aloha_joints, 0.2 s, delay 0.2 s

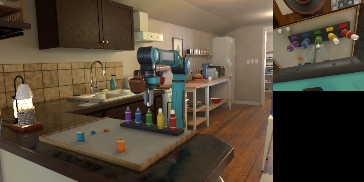R joints -32 -15 104 1 92 10, 411 256 151, 0 0 -100, -39 92 0, 16. Camera 1010 1173 337, -50 -86 -12, -86 51 -4
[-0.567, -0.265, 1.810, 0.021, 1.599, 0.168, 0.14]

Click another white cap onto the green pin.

[-0.568, -0.264, 1.824, 0.021, 1.584, 0.169, 0.00]
